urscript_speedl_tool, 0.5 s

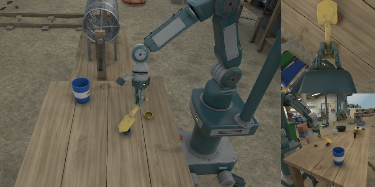R 32 618 705, 2 92 -38, -62 31 72, 15. Base. Camera 729, 4 63 78, 100 -6 0

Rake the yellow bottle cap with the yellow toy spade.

speedl(in_tool([0.000, -0.004, -0.006, -0.02, -0.04, -0.10]), a=5)
rq_move(255)
set_base([0.000, 0.000, 0.000])
